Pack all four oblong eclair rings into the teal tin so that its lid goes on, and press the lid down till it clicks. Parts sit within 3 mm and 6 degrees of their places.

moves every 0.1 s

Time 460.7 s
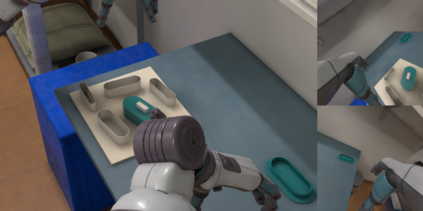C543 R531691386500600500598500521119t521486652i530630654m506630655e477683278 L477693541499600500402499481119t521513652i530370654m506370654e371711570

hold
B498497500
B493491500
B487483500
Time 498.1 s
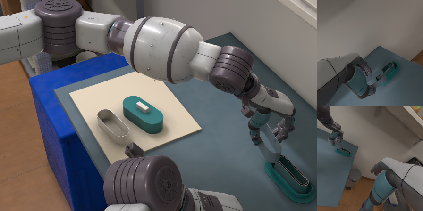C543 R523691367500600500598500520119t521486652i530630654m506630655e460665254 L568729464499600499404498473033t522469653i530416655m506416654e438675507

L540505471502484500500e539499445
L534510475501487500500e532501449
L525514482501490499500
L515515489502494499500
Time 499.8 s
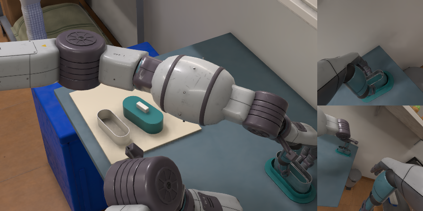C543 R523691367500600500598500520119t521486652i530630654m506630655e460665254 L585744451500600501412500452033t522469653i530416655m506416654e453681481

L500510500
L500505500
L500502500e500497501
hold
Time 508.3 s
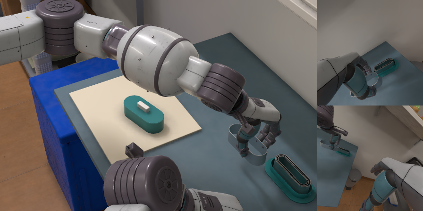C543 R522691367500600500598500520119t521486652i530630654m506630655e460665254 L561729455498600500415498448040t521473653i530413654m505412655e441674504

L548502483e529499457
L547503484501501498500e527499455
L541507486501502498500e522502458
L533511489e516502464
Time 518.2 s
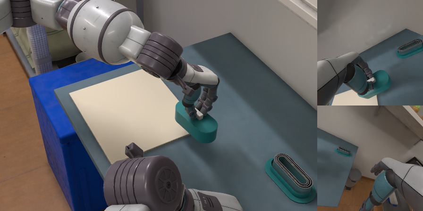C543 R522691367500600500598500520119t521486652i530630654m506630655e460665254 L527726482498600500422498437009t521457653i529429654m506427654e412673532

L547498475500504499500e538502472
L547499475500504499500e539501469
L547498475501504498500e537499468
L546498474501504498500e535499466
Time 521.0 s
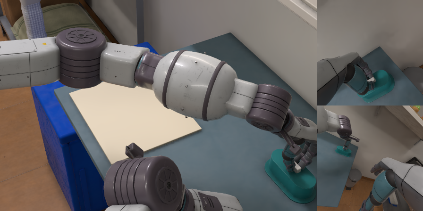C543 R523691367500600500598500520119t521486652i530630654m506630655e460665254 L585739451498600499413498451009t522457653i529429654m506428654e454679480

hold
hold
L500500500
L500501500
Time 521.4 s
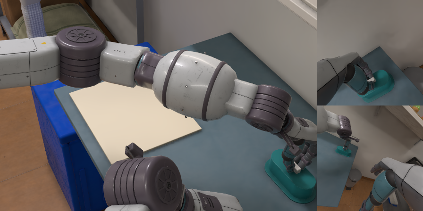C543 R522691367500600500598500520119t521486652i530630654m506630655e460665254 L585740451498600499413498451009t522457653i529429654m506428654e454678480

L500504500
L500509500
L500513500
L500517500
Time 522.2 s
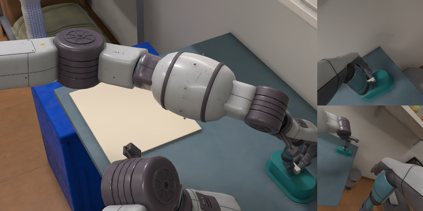C543 R522691366500600500598500520119t521486652i530630654m506630655e460665254 L585740451499600499413499451009t522458653i529429654m506428654e454679480

L500499500
L500494500
L500490500
L500488500
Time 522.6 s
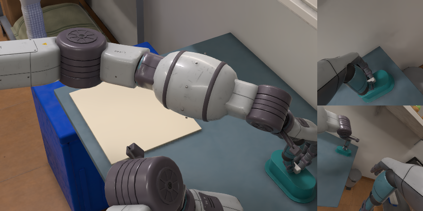C543 R523691367500600500598500520119t521486652i530630654m506630655e460665254 L585739451498600499413498451009t522458653i529429654m506428654e454678481

L499490500
L499494500
hold
hold
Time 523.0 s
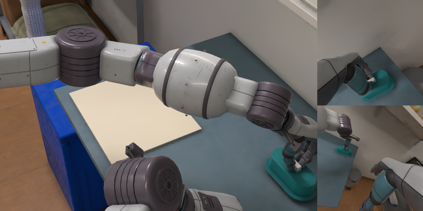C543 R523691367500600500598500520119t521486652i530630654m506630655e460665254 L585737451498600499413498451009t522458653i529429654m506428654e454678481

hold
L499501500
L499506500e500500500
L500507500
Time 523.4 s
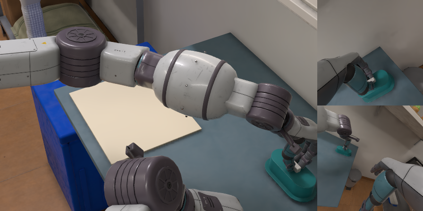C543 R523691367500600500598500520119t521486652i530630654m506630655e460665254 L585739451498600499413498451009t522458653i529429654m506428654e454678481

L500503500
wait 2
L500501500t501488496i500508497m500504498
L500502500t500496499i500503499m500501499
Lt500501500i500499500m500499500
hold
L500501500i500499500m500499500
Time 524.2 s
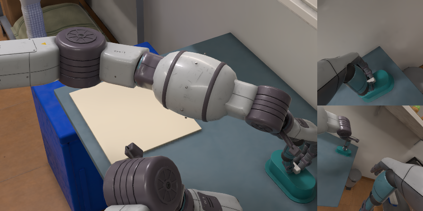C543 R522691367500600500598500520119t521486652i530630654m506630655e460665254 L585740451499600499413498451012t521460653i529428654m506427654e454678480

L500500500t500501500i500498500m500499500
L499494500t500503500i500496500m500497500
L498486500t500507500i500490500m500492500
L496477499t500510500i500488500m500489500
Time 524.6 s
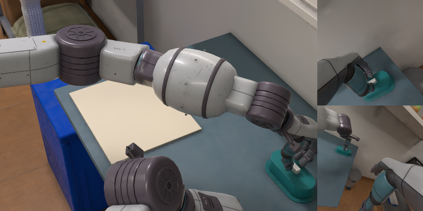C543 R523691367500600500598500520119t521486652i530630654m506630655e460665254 L584736451499600499413498451022t521464653i529421654m506422654e454677481

L491472498t500512500i500487500m500488500
L482470495t500512500i500489500m500488500e492487519
L473471493i500492500m500491500e488485526
L465476493t500504500
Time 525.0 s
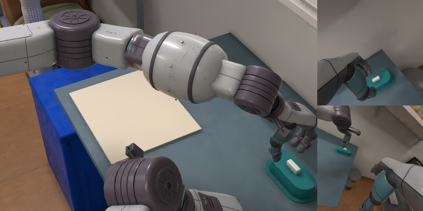C543 R523691367500600500598500520119t521486652i530630654m506630655e460665254 L575723449499600500413499451048t521477653i529408654m505408654e451672489

L462483492
L465489492
L471492493
L478495494e491496513
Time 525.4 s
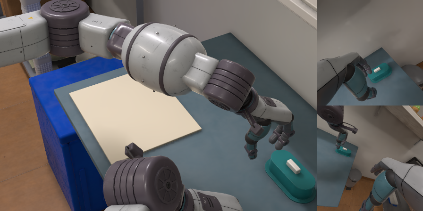C543 R522691367500600500598500520119t521486652i530630654m506630655e460665254 L561719445499600499413499451050t521477653i529407654m505407654e444671500

L485496495
L492498498
hold
hold
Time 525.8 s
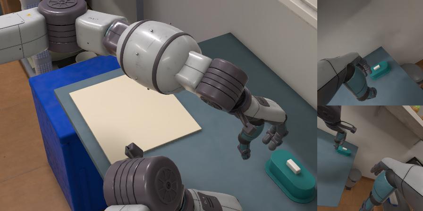C543 R522691367500600500598500520119t521486652i530630654m506630655e460665254 L558718445498600499413498451050t521477653i529407654m505407654e443670502

hold
hold
hold
hold
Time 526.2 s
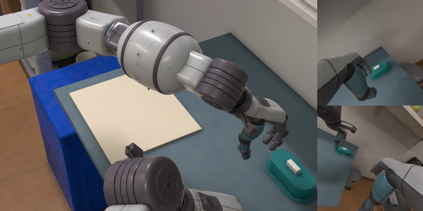C543 R522691367500600500598500520119t521486652i530630654m506630655e460665254 L558718445498600499413498451050t521477653i529407654m505407654e443670502

hold
hold
hold
hold
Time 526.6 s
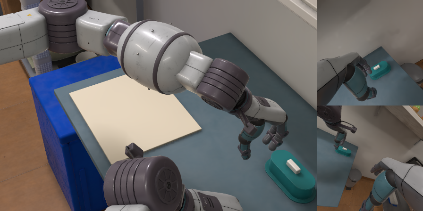C543 R522691367500600500598500520119t521486652i530630654m506630655e460665254 L558718445498600499413498451050t521477653i529407654m505407654e443670502

done
